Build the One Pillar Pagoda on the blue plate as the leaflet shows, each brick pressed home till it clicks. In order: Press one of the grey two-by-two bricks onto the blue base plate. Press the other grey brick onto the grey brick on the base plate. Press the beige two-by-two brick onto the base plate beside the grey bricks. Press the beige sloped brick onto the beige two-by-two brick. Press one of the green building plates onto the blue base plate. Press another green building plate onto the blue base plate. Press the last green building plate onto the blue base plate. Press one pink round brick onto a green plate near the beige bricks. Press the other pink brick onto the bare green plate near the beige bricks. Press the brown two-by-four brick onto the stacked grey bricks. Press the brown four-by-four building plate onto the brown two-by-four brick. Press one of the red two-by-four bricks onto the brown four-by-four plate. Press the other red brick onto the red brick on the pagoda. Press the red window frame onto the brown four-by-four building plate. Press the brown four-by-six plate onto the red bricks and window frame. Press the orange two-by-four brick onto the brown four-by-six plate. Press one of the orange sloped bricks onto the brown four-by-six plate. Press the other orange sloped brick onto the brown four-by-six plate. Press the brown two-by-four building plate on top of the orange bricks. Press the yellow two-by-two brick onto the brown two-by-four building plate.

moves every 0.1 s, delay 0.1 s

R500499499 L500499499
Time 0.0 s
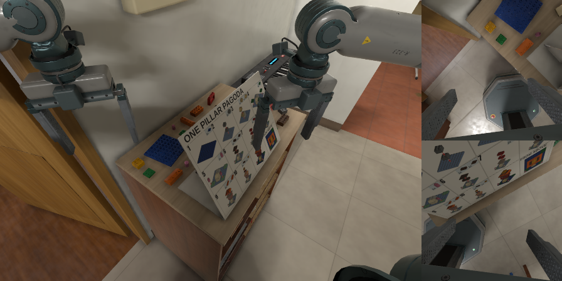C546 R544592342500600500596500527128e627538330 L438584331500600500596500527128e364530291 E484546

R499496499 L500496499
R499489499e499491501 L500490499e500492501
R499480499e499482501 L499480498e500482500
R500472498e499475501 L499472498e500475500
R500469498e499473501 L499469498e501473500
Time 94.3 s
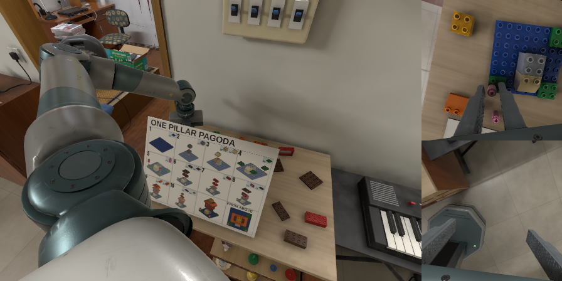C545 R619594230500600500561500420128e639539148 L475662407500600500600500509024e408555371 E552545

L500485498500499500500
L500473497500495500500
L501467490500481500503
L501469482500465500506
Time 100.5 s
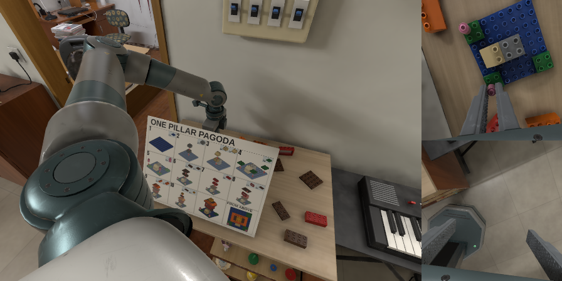C545 R619593230500600500561500420128e639539148 L503660402500600500542500591014e429554382 E552545

L497505500
L497506500
hold
hold
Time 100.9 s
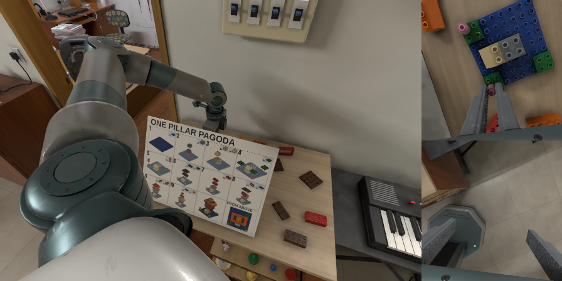C545 R619593230500600500561500420128e639539149 L503661402500600500542500591014e430555382 E552545

hold
L498502500
L499499499500500500510
hold
hold
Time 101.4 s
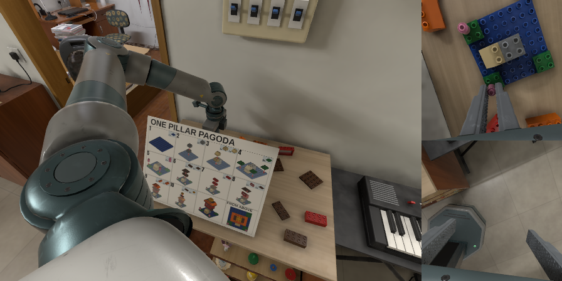C545 R619593230500600500561500420128e639539149 L503661402500600500542500591024e430555382 E552545

L500498499
L500496498
L503486497
L507476494500501500513
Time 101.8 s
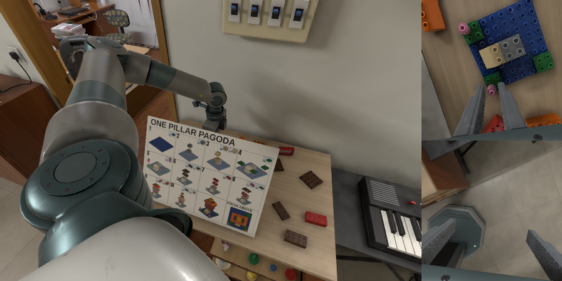C545 R619593230500600500561500420128e639539148 L503661402500600500542500591024e429555382 E552545

L521476485501505501500
L536483474501508503520
L551494464502511504500e554495516
L559501458502513504517e566497516
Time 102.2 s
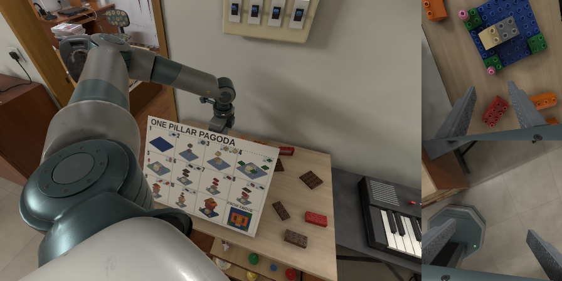C545 R619593230500600500561500420128e639539149 L511654397498600501548500588057e433553383 E552545

L561505455503514504500e573498514
L562506454502515503507
L560507453502516503500
L560507452502517502500
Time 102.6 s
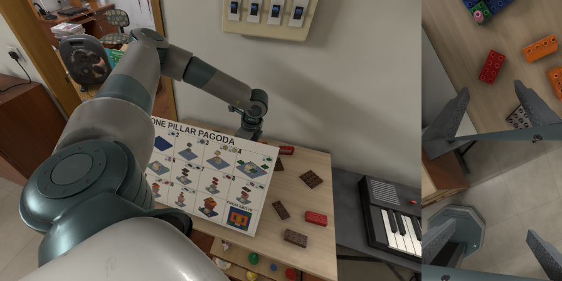C545 R618592230500600500561500420128e638538148 L532655381494600504562500578081e456552388 E552545

L558507449502518502500
L556507447502520501500e576506490
L552504444501523501500e573504486
L545502441501527500500e565503484
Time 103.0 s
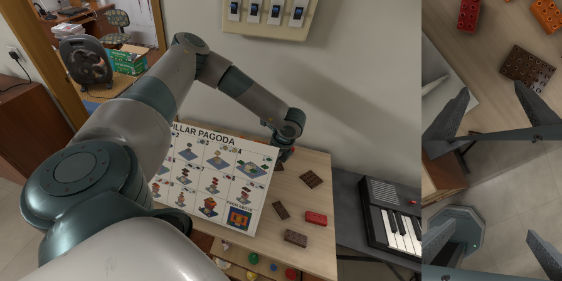C545 R618593230500600500561500420128e638539148 L553658364493599509578500563081e483555387 E552545

L535499436499532499500e554503484
L525495431497536498500e547501483
L515491427495540498500
L507490423494543499500
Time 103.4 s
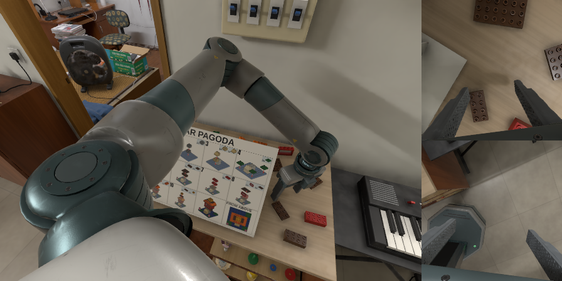C545 R618594230500600500561500420128e638539149 L565659341497599510596500528081e503556381 E552545

L500491423493545500500
L495493428493543500500
L494501445494534501500
L494507463496523501500
